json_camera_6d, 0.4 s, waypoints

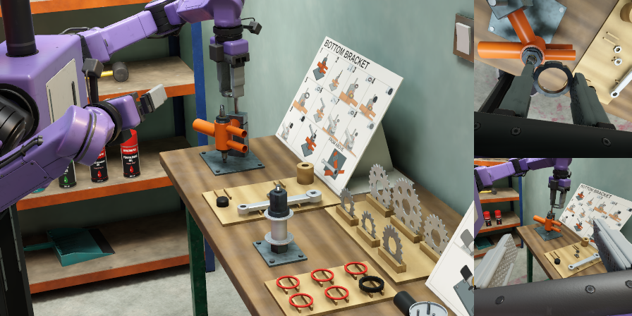R -180 -99 1373, 26 -32 91, 92 -21 -34, 94. L -13 -163 1868, 5 92 38, 55 29 -78, 46. Camera 1645, -4 -92 -38
{"right": {"position": [-0.180, -0.099, 1.373], "rotation": [-0.299, -0.925, -0.235, 0.918, -0.211, -0.336], "gripper": 0.094}, "left": {"position": [-0.013, -0.163, 1.868], "rotation": [0.831, -0.247, 0.498, 0.554, 0.289, -0.781], "gripper": 0.046}}

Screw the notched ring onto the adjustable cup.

{"right": {"position": [-0.179, -0.099, 1.372], "rotation": [-0.298, -0.925, -0.235, 0.918, -0.211, -0.336], "gripper": 0.094}, "left": {"position": [-0.036, -0.123, 1.910], "rotation": [0.670, -0.310, 0.675, 0.741, 0.232, -0.630], "gripper": 0.036}}
